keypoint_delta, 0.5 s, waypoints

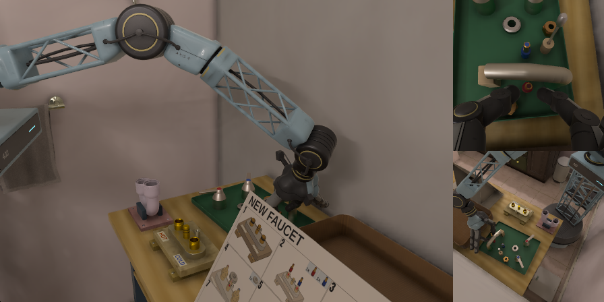R 156 579 1037, -18 85 50, 90 -6 43, 24, tips 0 -25 176, 30 125 157, 0 23 178, -30 123 159. Camera 1453, 0 36 93, 100 1 0

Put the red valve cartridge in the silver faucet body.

R495522513505499501497500497t500500500i500500500m500500500r500502498
